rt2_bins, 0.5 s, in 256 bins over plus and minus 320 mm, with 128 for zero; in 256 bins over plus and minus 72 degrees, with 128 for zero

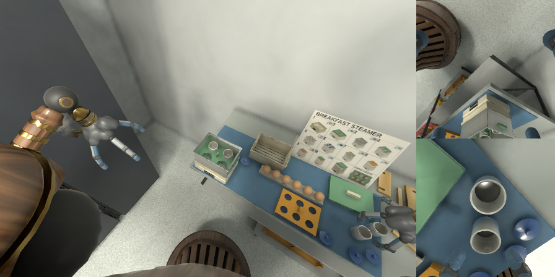R 371 -666 912, 1 0 -100, -94 34 0, 179, tips 0 -141 158, 140 0 160, 0 57 180, -58 0 179. L 419 476 1095, 9 -26 -96, 44 88 -20, 195, tips 0 110 179, 110 0 179, 0 -110 179, -110 0 179. Base. Camera 106 16 1687, 60 14 -79, 22 -98 0

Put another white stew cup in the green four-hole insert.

0 128 128 121 128 128 128 22 128 128 128 128 128 128 128 128 128 128 128 128 128 128 128 128 128 128 0 128 128 128 128 128 128 128 128 128 128 128 128 128 128 128
